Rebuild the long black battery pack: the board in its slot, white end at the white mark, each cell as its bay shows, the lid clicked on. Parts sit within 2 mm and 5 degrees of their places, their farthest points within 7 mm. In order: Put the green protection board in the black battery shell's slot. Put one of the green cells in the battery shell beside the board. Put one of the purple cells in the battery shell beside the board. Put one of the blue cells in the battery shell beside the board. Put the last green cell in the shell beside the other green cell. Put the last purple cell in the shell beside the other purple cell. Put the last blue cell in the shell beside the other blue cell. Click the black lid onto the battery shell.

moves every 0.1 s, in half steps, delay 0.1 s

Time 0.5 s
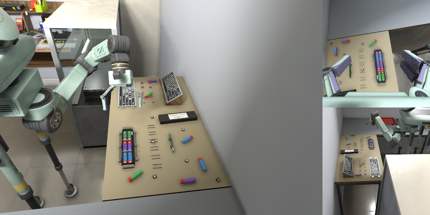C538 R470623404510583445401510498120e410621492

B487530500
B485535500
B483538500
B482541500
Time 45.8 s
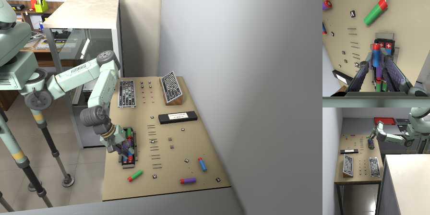C538 R473676393546588507413547487017e442612479

R498512499
R500508500498500499510
R500502500498500499506
R500500500
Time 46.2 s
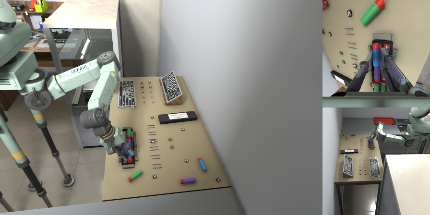C538 R473678393547588507413547487020e443613479

hold
hold
hold
R496494499
R492486498501500504500
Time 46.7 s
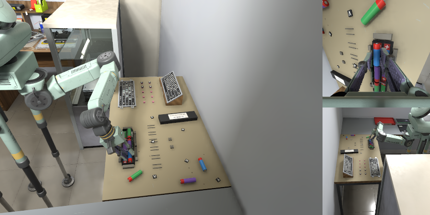C538 R473677393547588507413547487023e443613479

R500484500498500522500
R508488502494500542488
R512494503491500547500
R508496502493500540477
